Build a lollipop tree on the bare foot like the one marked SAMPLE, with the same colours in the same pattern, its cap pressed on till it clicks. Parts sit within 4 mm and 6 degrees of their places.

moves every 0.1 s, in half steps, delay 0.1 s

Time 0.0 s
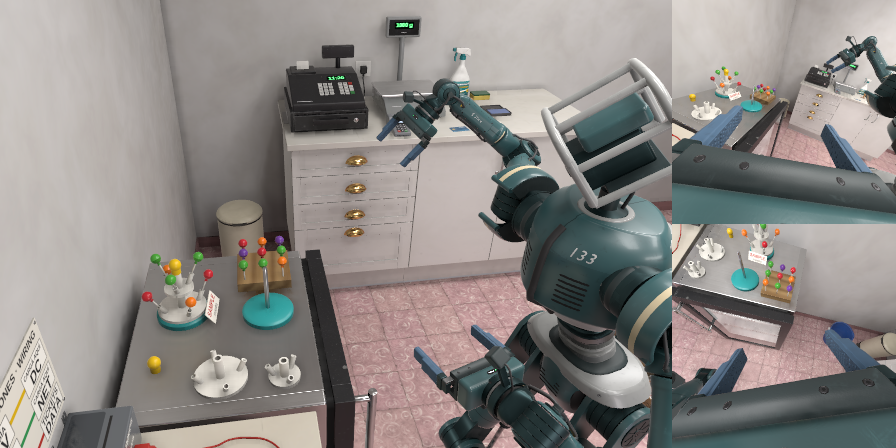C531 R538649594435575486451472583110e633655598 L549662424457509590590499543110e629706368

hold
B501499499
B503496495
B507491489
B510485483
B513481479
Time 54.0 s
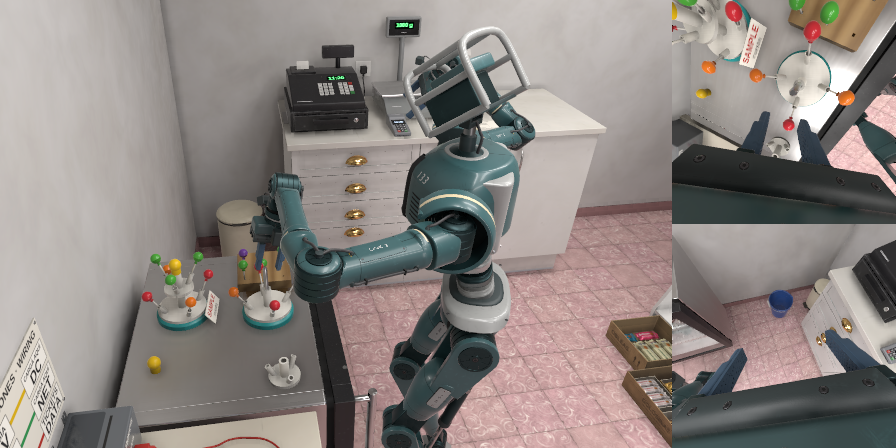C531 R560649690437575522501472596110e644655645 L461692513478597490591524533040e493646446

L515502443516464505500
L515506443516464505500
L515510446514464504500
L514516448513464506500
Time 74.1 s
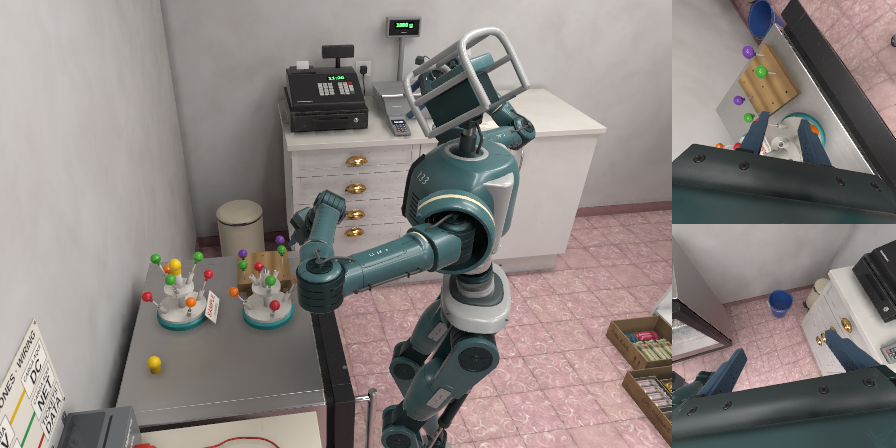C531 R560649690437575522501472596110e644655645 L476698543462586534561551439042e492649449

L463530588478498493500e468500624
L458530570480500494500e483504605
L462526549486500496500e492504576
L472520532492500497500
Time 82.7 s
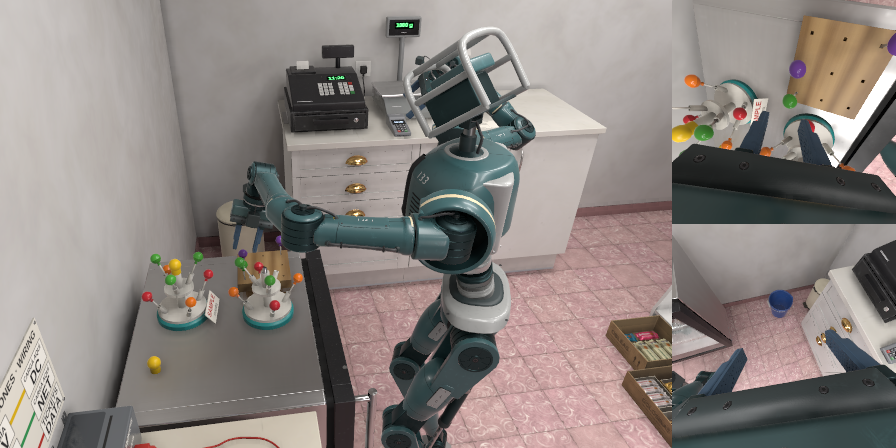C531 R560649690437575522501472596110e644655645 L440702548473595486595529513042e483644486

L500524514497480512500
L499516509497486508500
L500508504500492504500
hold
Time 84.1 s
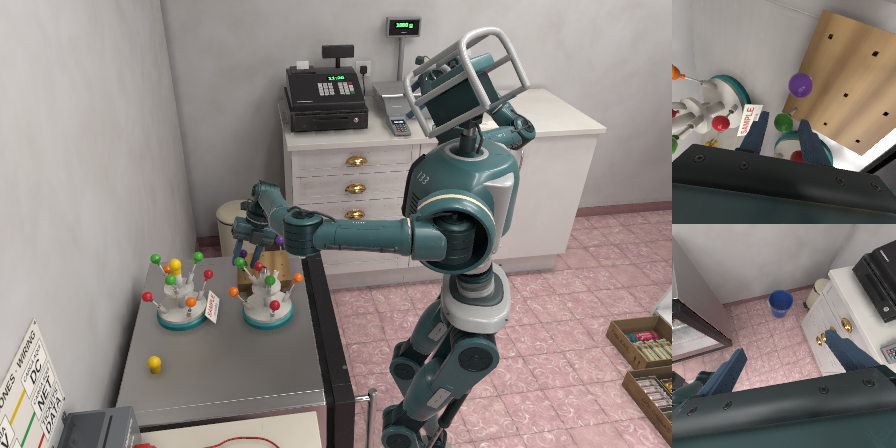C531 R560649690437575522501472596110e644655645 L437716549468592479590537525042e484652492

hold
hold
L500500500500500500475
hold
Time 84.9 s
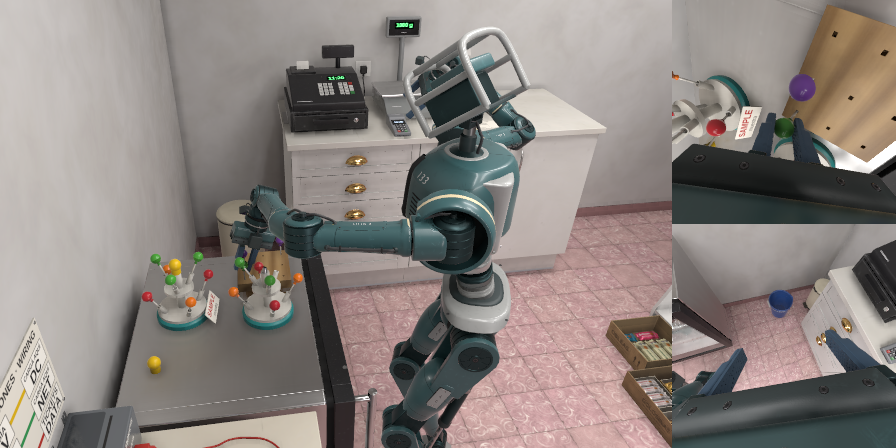C531 R560649690437575522501472596110e644655645 L437718549468592480590537524024e484653492

L500496500
L500476500500500500504
L500452500
L500444500
L500454500
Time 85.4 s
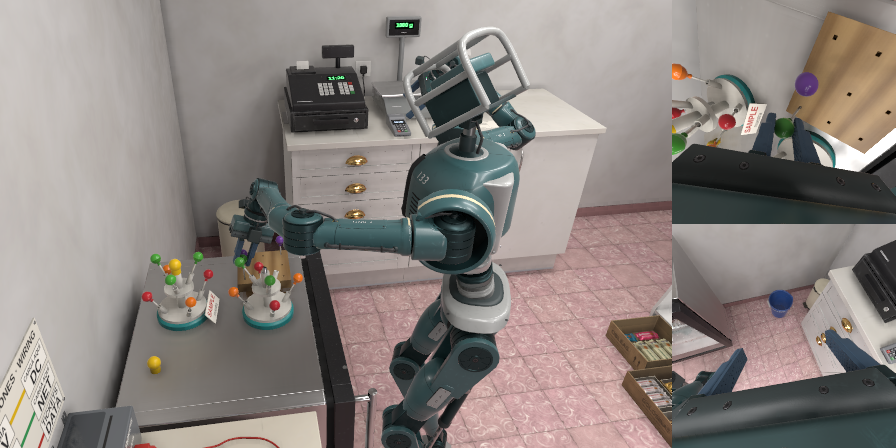C531 R560649690437575522501472596110e644655645 L437712549468592480590537524024e483650491

L498472499
hold
hold
hold
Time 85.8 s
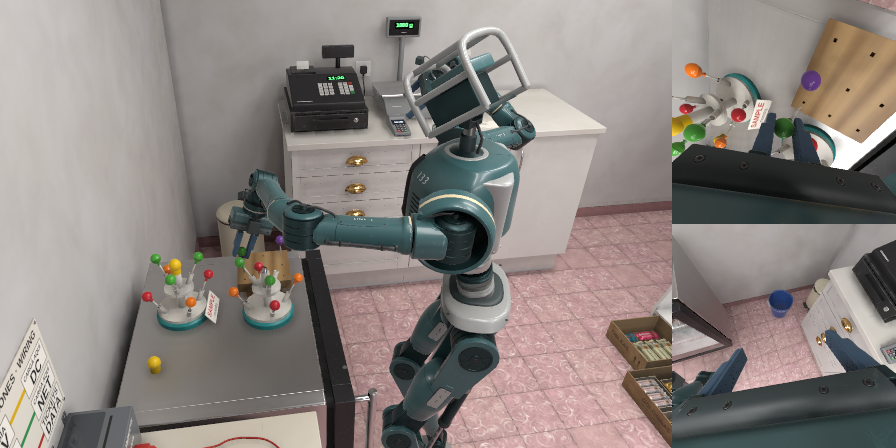C531 R560649690437575522501472596110e644655645 L437707548468592480590537524024e483647491

L504486498496506502500
L509470496491514504500
L513450494485524505500
L519440493481532507500e503452488
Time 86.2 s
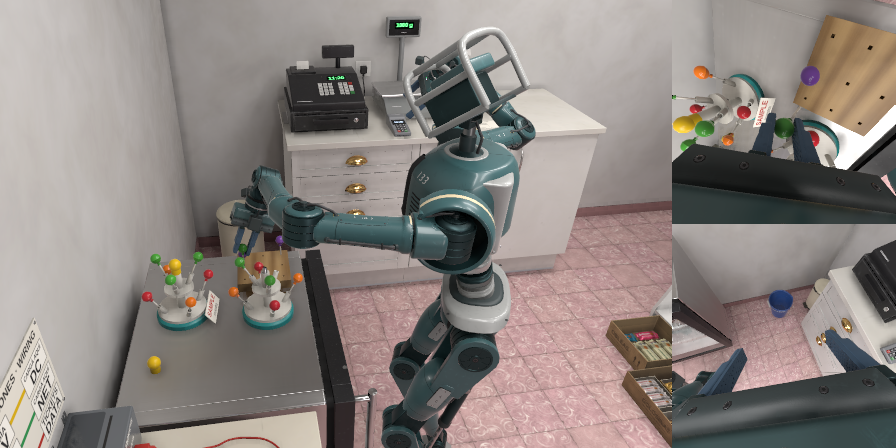C531 R560649690437575522501472596110e644655645 L438703548465591478590539517024e483645490

L524438489480534509500
L529444488480534506500
L536454485480534506500
L541464484480534506500
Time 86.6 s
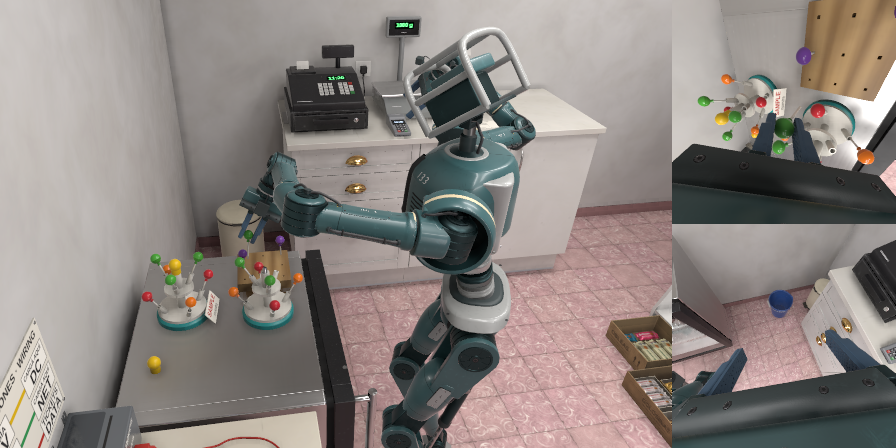C531 R560649690437575522501472596110e644655645 L443691546454586476589544488024e484636487

L551478480479534508500
L555486480479534508500
L561494479479534508500
L563498479480532506500
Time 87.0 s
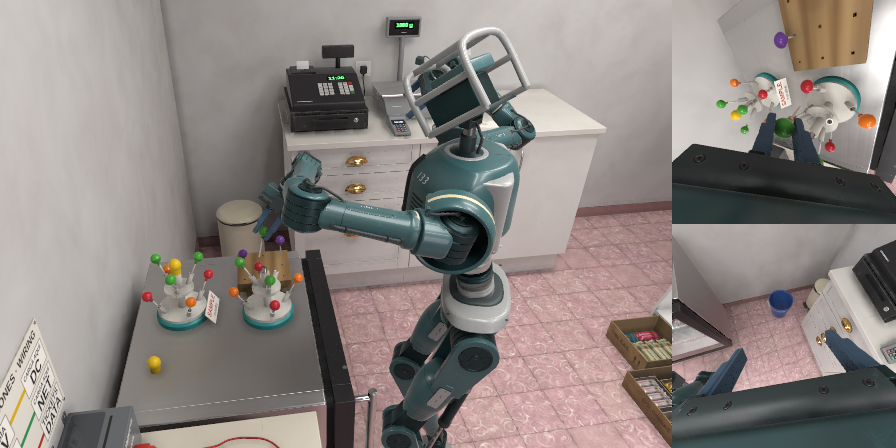C531 R560649690437575522501472596110e644655645 L454686542443579476580545460024e485630481

L561498479480530506500
L555500480482528505500
L537512486488520504500
L521520492492512502500
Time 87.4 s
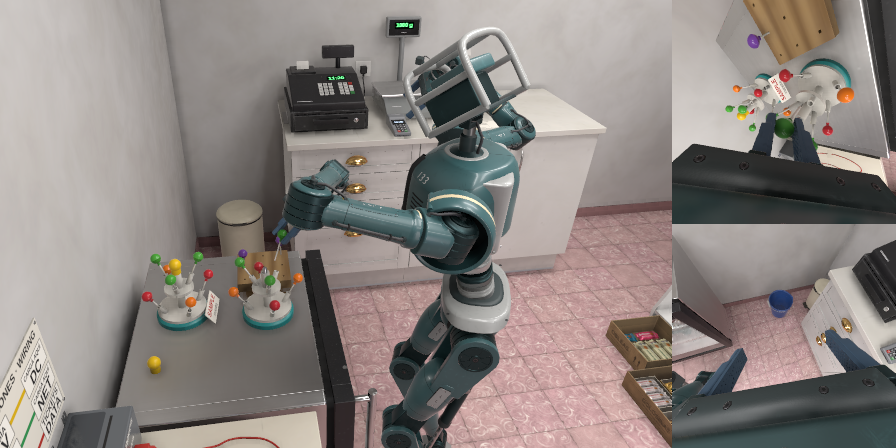C531 R560649690437575522501472596110e644655645 L466686538435573479567542438024e487626478

L508518498
hold
hold
hold
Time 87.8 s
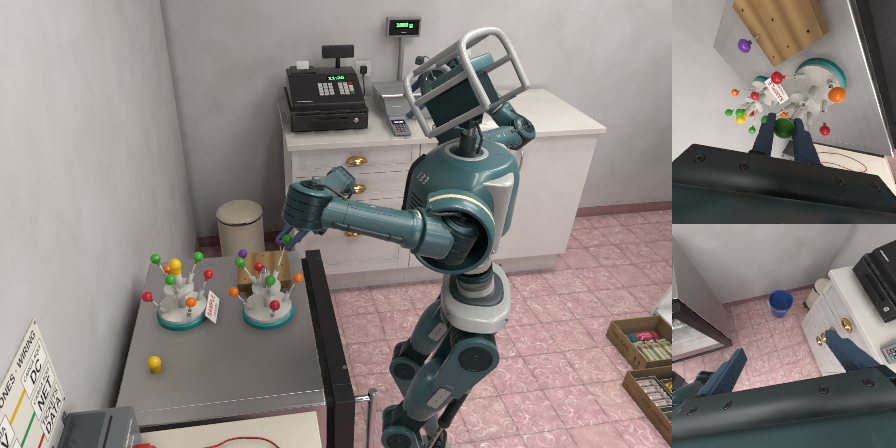C531 R560649690437575522501472596110e644655645 L468689537434572480564540435024e486627479

hold
L498508496501500498500
L494516491
L493520489
L492522490
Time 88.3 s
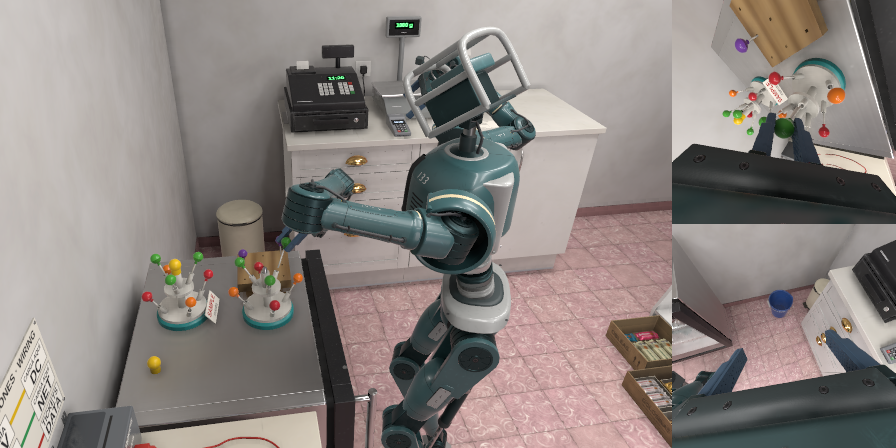C531 R560649690437575522501472596110e644655645 L467691536435573480565540435024e486628478

L492524490
L492524490
L492522490
L493520493
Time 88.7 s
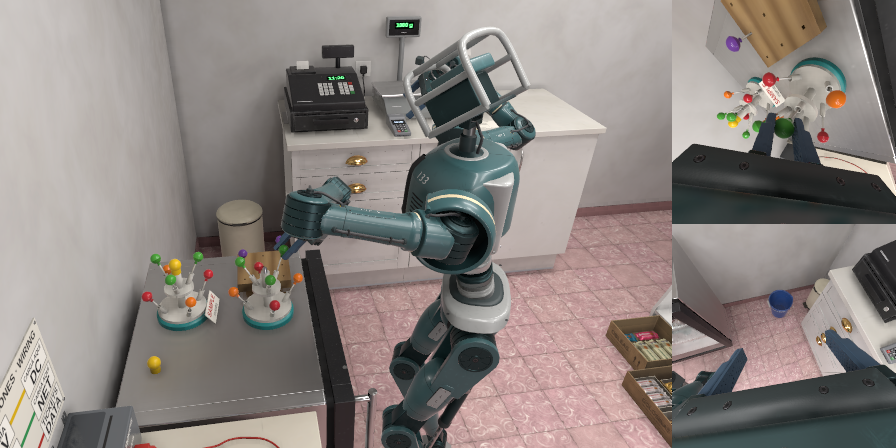C531 R560649690437575522501472596110e644655645 L465696534435573480565540435024e486631476

L495512497
hold
hold
hold
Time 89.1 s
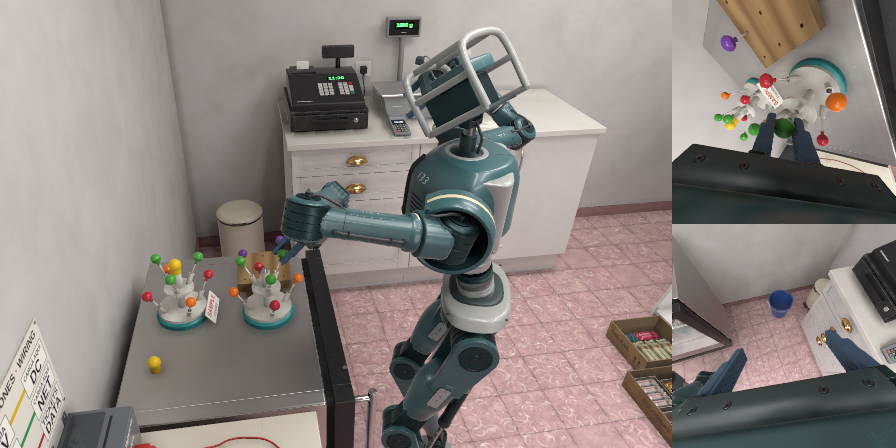C531 R561649690437575522501472596110e644655645 L465698533435573480565540435024e485632475

hold
L500502500500500500518
hold
hold
hold
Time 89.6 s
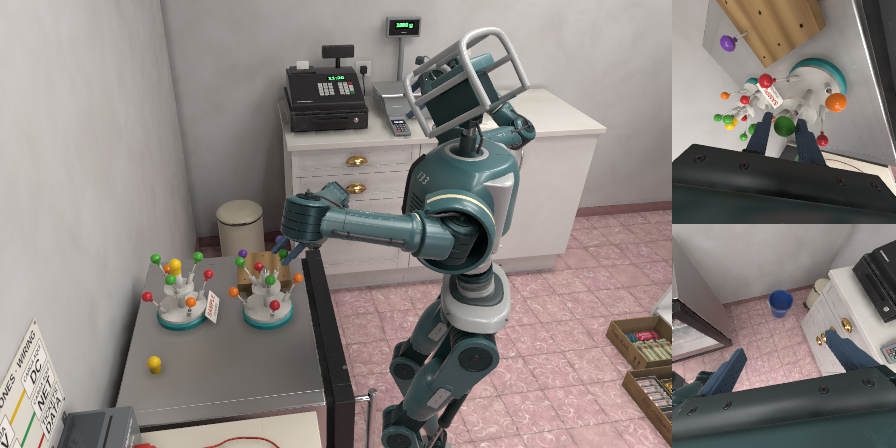C531 R560649690437575522501472596110e644655645 L465698533435573480565540435037e485632475

hold
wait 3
L515482502
L527464506500500500504
L514448497500504496500
